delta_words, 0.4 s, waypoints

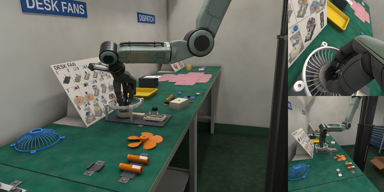R -105 279 984, -1 100 0, 40 0 92, 34, tips 19 28 149, 31 81 150, 7 82 150, -13 52 67. Base. Camera 1156, -1 25 97, 100 6 0

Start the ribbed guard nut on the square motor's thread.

R down 2 cw 5 close 14t501512498i499494498m500495498r500499500 B500500500
